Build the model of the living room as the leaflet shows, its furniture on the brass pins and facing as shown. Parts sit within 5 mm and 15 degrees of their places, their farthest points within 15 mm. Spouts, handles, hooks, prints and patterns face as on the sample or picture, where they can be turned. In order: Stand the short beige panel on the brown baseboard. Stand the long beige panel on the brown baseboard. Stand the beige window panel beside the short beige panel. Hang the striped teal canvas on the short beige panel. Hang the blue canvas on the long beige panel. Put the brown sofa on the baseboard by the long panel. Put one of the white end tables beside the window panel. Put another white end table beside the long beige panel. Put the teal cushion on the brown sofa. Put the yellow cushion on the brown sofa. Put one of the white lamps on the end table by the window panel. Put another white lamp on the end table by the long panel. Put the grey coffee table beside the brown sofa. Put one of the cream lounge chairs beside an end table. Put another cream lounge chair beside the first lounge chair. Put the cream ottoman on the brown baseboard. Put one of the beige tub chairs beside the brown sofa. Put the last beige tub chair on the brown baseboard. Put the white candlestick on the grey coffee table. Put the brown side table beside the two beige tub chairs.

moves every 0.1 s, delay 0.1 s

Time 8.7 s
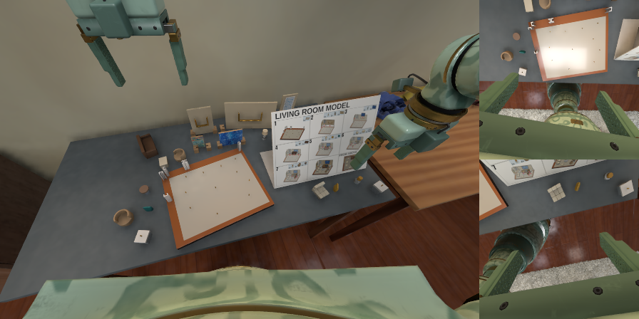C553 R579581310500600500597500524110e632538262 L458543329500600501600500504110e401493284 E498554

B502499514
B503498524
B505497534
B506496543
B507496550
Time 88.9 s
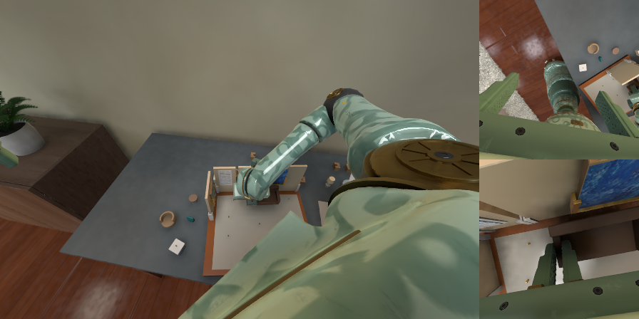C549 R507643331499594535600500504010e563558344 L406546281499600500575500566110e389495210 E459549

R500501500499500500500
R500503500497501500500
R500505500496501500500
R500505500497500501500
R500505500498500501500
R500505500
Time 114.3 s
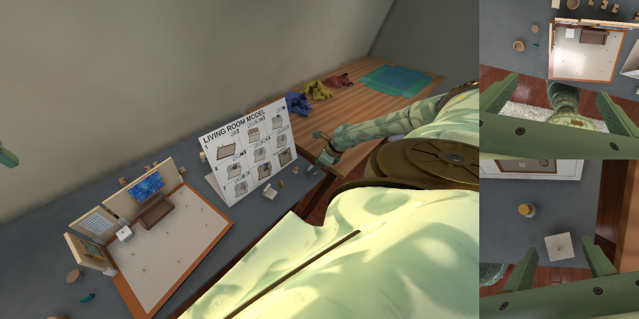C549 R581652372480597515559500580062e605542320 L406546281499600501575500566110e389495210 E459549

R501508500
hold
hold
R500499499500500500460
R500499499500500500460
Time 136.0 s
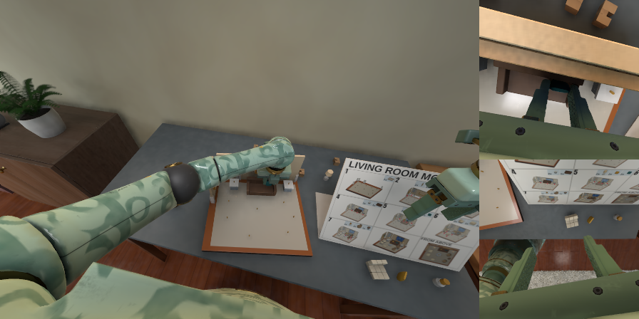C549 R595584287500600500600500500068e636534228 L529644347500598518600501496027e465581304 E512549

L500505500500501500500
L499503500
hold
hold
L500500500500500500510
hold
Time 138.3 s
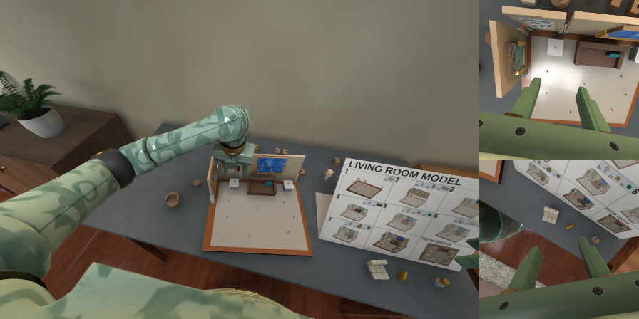C549 R616600272493599510584501555053e633540196 L493612337501599511598501481057e427576311 E512549

R515549494502489501500 L448475486497505501506
R512550496501491501500 L449476485496505501500
R510550497501493500500 L450476486496505501505
R507552498501495500500 L449475486497505501500
R505550498501496500500 L449476485497505501500e457479476
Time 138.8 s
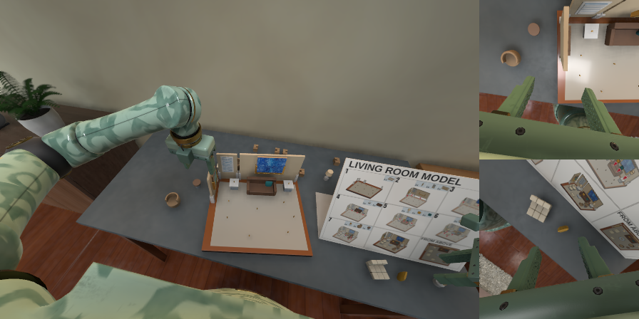C549 R623626270489599511573500568053e633542197 L467600330502600507596500472068e401563306 E512549

R503547499 L448476485496505502500e459478473
R502542499 L449476486496505502500e463477471
R501532500 L452477487497505501500
R500522500 L456480488497505501503
R500511500 L465484490497504501500
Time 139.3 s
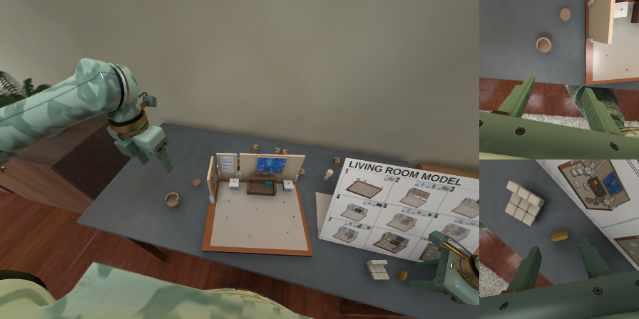C549 R625648270488599512572500570053e636543212 L439587323501600502593500463069e377550289 E512549

R500503500500499500500 L476489493
R500500500 L488494496499501501500
hold
L499500500
hold
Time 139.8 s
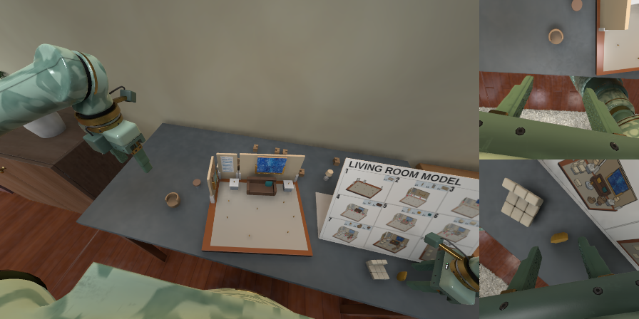C549 R624649270488599512571500570053e636544213 L433584321500600500592500460071e373546284 E512549

hold
hold
R500507500500501500500
R499514501e499507509
R499517501
R500516500
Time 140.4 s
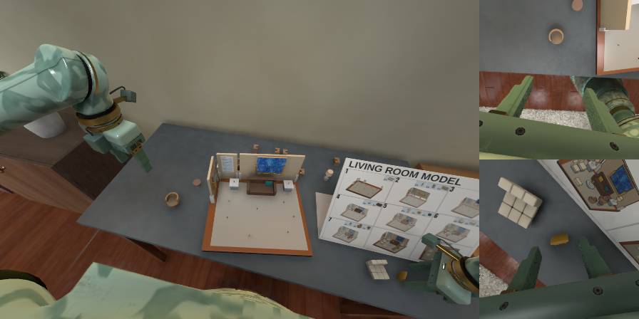C549 R624652271488599512572500570053e636545215 L433584321500600500592500460071e373546284 E512549

R500509501
hold
hold
R500499500501500500470
R500500500
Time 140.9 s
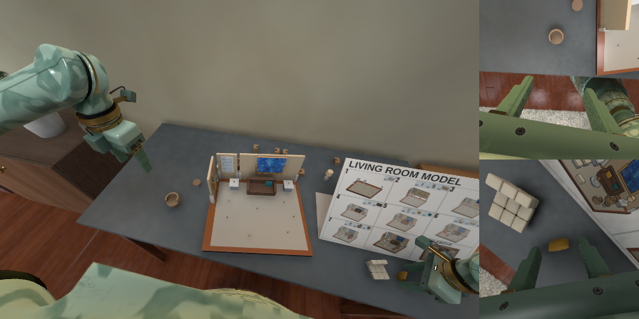C549 R624656271488599512572500570053e636547218 L433584321500600500592500460071e373546284 E512549

hold
hold
hold
R500500499500500500495
hold
hold
R500500500
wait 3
R500500501
hold
hold
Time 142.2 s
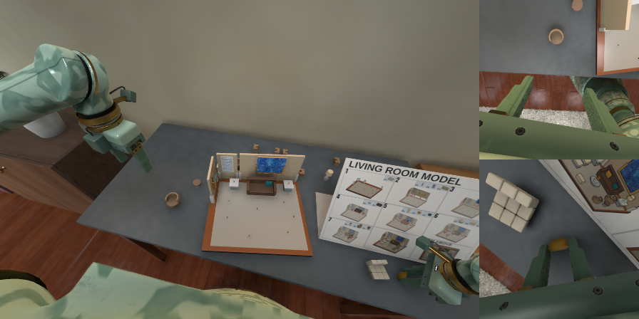C549 R624656271488599512572500570027e636547218 L433584321500600500592500460071e373546284 E512549

hold
R499491500
R497480501500501500500
R489470506500503500500
R480466512500504500500
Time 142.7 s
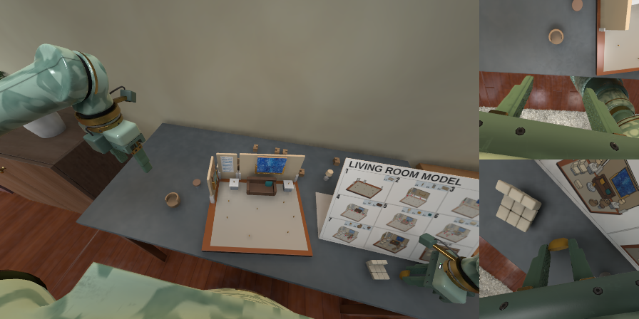C549 R622649272489599513573500568027e636544213 L433584321500600500592500460071e373546284 E512549

R469468519500506500500
R462474523500508500500
R457480526500509500500
R456484527500509500500
R455488527500509500500
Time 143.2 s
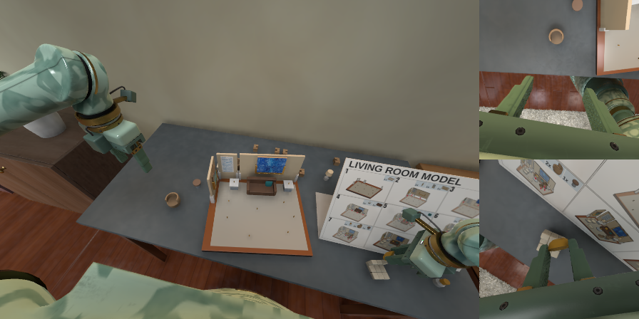C549 R605637282490599514581500559027e636544217 L433584321500600500592500460071e373546284 E512549

R454491527500510500500e496503545
R453492528501510500500
R455492528501509500500
R455493527500509500500
R454493528500510500500
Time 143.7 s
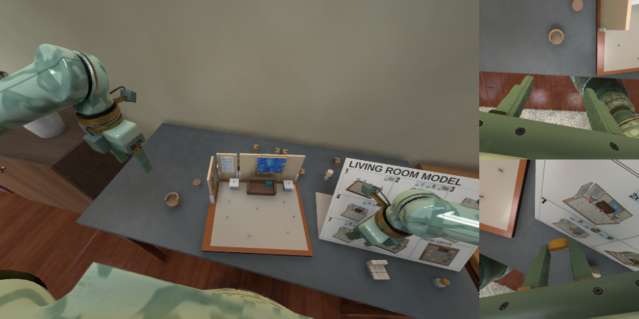C549 R581632296493599515589500545027e633546240 L433584321500600500592500460071e373546284 E512549

R454494529501510500500
R454494530501510501500
R455494530501510501500
R456495530501510500500e465499545
R456496531501510500500
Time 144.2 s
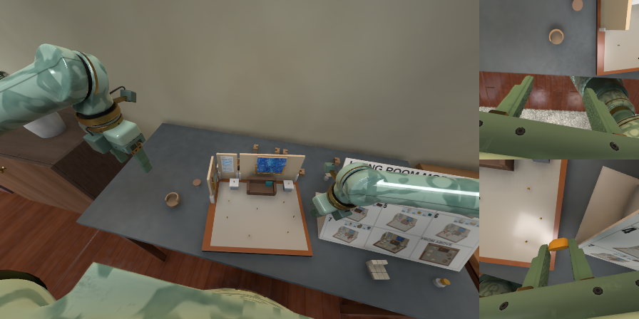C549 R555630313496599516596500526027e616549271 L433584321500600500592500460071e373546284 E512549

R457496532501509500500
R457498532500509500500
R458499533500510500500
R458501533501510500500
R458504533501509500500
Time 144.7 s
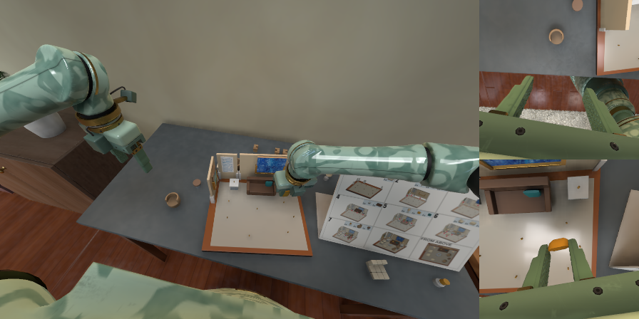C549 R535629328499599516599500511027e598550285 L433584321500600500592500460071e373546284 E512549

R459509533501507500500
R461513533501507501500
R468519528501506501500
R476523522502504500500
R485522513
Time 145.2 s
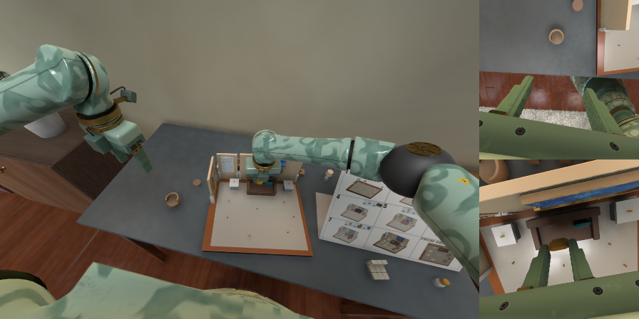C549 R514637345501599516600500497027e568558294 L433584321500600500592500460071e373546284 E512549

R493518506
R500511502501500500500
hold
hold
hold
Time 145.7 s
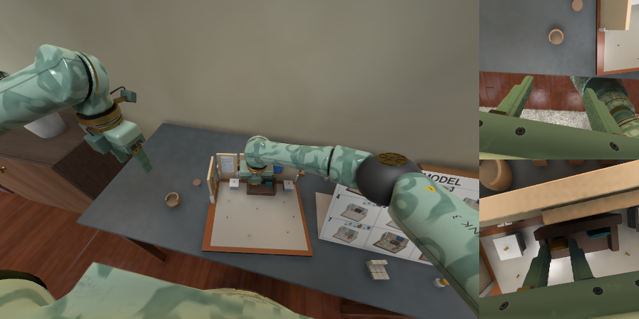C549 R513642346501599517600500497027e564562294 L433584321500600500592500460071e373546284 E512549

hold
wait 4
R500500500499500501500
R500502501499501502500
R500505501499501502500
R499506501
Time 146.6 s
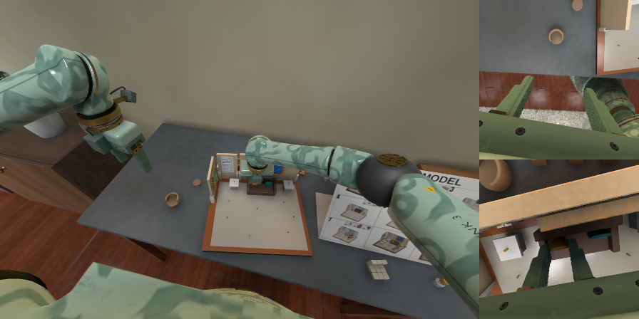C549 R513643347499599516600502496027e564563293 L433584321500600500592500460071e373546284 E512549

R499506500
R499504500500500501500
hold
R501500500
hold
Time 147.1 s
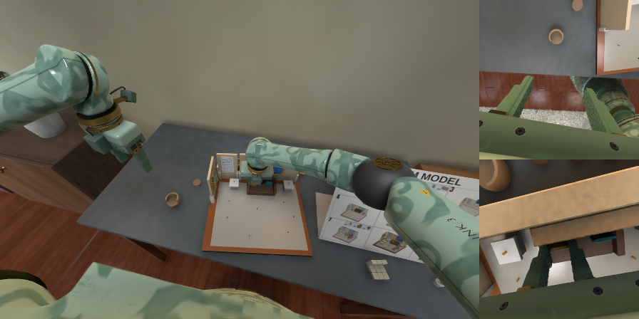C549 R512645347498599516600503496027e563564293 L433584321500600500592500460071e373546284 E512549

hold
R500500500500500500511
hold
R500499499
hold
hold
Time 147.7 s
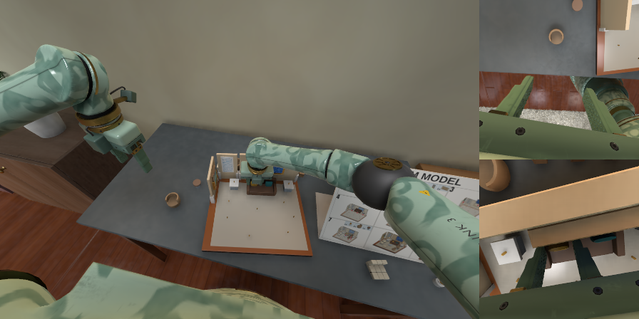C549 R512645347498599516600503496038e563564293 L433584321500600500592500460071e373546284 E512549

hold
R500491500
R501482499
R506474496e514481506
R512471491499500500503
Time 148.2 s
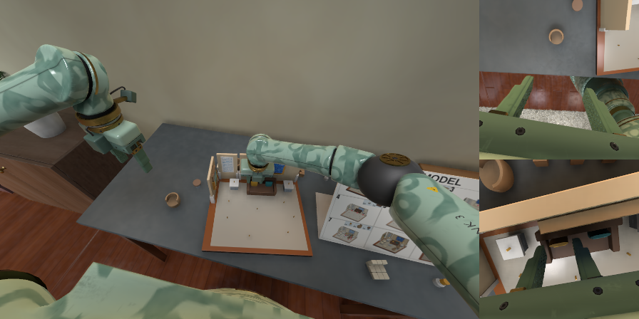C549 R513639346498599516600503496038e567560294 L433584321500600500592500460071e373546284 E512549

R522468483
R531467477498500500500
R537467472
R539468470497500499504
R540470469
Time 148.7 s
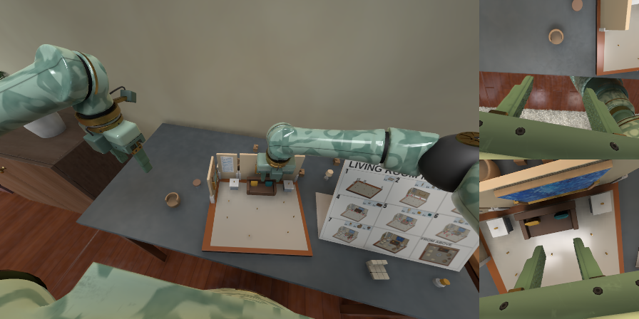C549 R527624336498599514600503496045e584550292 L433584321500600500592500460071e373546284 E512549

R541471469497500500504
R542473469497500500500
R542473469497500500506
R542474468497499499500
R543474468497499499506
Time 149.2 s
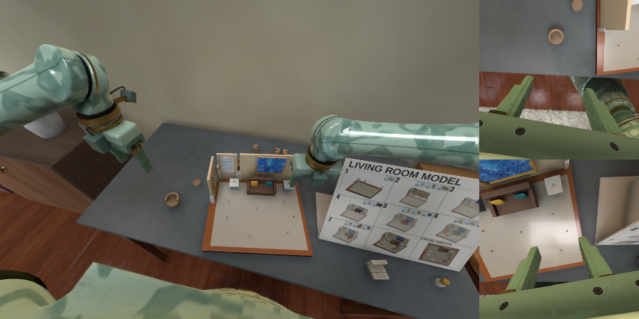C549 R548609321498599511600502496055e607538280 L433584321500600500592500460071e373546284 E512549

R543475469497500500500
R543476469497500500505
R543476468496499500500
R543477467496499499504
R543477468496499499500
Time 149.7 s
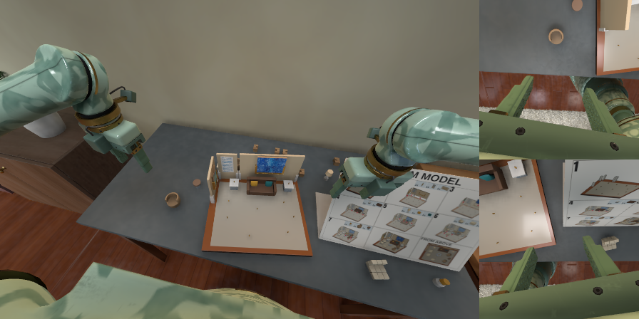C549 R570597305498600507600502498070e625531259 L433584321500600500592500460071e373546284 E512549

R543477468496500499500
R541478469496500500500
R537480472496499500500
R529485478497499499500
R520490485497499499500
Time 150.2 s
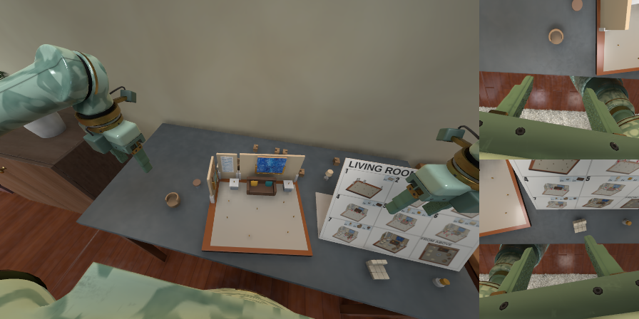C549 R592585289499600502600501499070e635531230 L433584321500600500592500460071e373546284 E512549

R511495492
hold
hold
hold
B501498497
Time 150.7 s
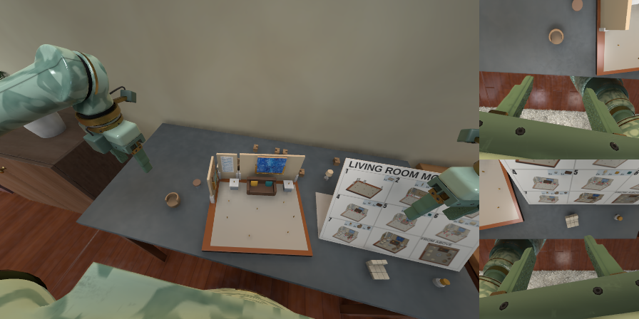C549 R595584287500600500600500500070e636531227 L433584321500600500592500460071e373546284 E512549

B505491488
B511481474
B516471460
B520463448
B524456439
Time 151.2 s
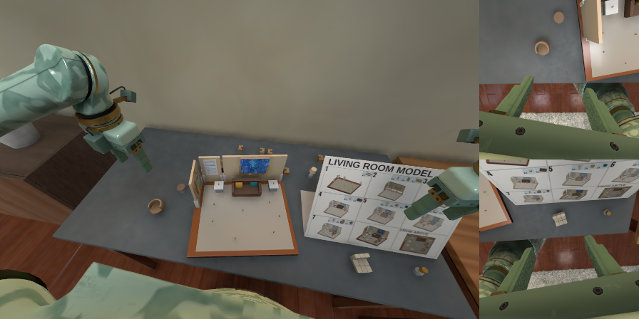C549 R595584287500600500600500500070e634531229 L433584321500600500592500460071e370546280 E512549

B525452434
B526449430
B526450431
B525453435
R499499499 B522458442
